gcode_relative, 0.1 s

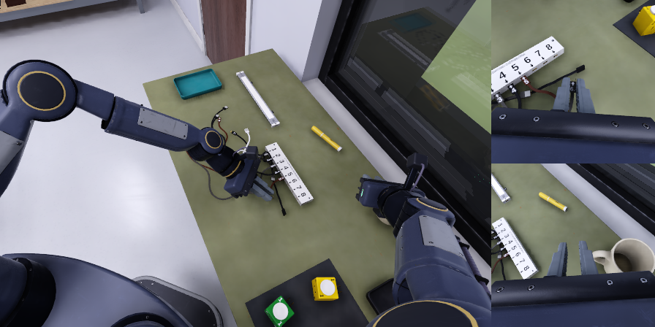R 559 -489 156, 73 13 -67, 18 -98 0, 17. L 491 -260 50, 0 -77 -64, -100 0 1, 9. Camera 164 -292 702, 52 16 -84, 33 -94 3

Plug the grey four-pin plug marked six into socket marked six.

T2 G91 G1 X6.9 Y-2.5 Z-1.9 A-0.2 B0.3 C7.6 S4.3
